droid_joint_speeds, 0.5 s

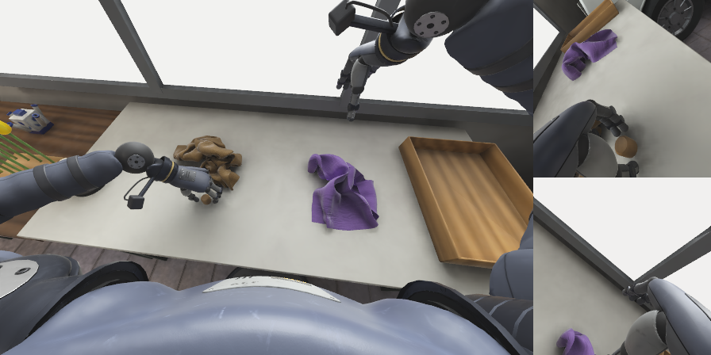R joints 95 46 -69 119 70 -98 67, 503 -159 281, 0 0 -100, 100 0 0, 96, tips 15 -12 123, 21 106 124, 4 106 125, -13 107 122, -28 104 102. L joints 47 76 -69 126 96 -50 -45, 350 213 18, -1 -1 -100, -10 99 0, 44, tips 15 -18 124, 23 -76 125, 6 -77 125, -10 -40 66, -21 -39 59. Torso joints 617. Base. Head 3 58. Camera 119 4 534, 53 3 -85, 6 -100 0

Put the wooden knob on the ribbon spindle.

[0.00, 0.00, 0.00, 0.00, 0.00, 0.00, 0.00, 0.00, 0.000, 0.000, 0.000, 0.000, 0.000, 0.000, 0.000, 0.000, 0.000, 0.000, 0.000, 0.000, 0.000, 0.000, 0.000, 0.00, 0.00, 0.00, 0.00, 0.00, 0.00, 0.00, 0.64, 0.000, -0.010, 0.000, 0.000, 0.008, 0.000, 0.000, 0.009, 0.001, 0.000, 0.000, 0.000, 0.000, 0.000, 0.000, 0.000, 0.000, 0.000, 0.000, 0.00, 0.00]
